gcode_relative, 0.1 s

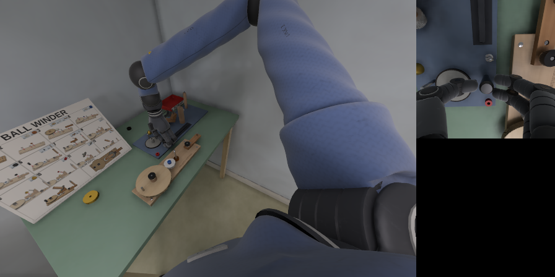R 691 -65 39, -1 1 -100, -89 -47 0, 28, tips 0 -26 159, 15 25 160, -15 24 160. Base. Camera 130 -41 576, 63 -32 -70, -45 -89 0

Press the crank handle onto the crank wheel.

G91 G1 X0.0 Y-0.4 Z-0.5 A0.0 B0.0 C0.0 S28.1
